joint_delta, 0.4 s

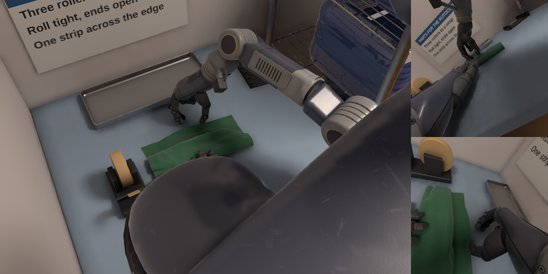R joints -9 43 -11 49 36 -69 -41, 581 18 869, -14 5 -99, 56 83 -4, 37, tips 15 21 125, 24 72 125, 6 72 125, -10 40 66, -21 39 59. L joints -28 -18 -19 93 -73 -45 85, 383 38 809, 45 0 -90, -90 0 -45, 29, tips 55 -104 74, 27 -144 96, 4 -153 102, -18 -145 97, -40 -123 85. Torso joints 660. Base. Camera -54 265 1643, 57 -25 -78, -44 -90 -3

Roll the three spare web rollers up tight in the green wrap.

R478559477443448450583499t500501499r500500500l501499500 L500500500500504500497499t500500500i500501501m500502503r500500500l500501501 B500500500
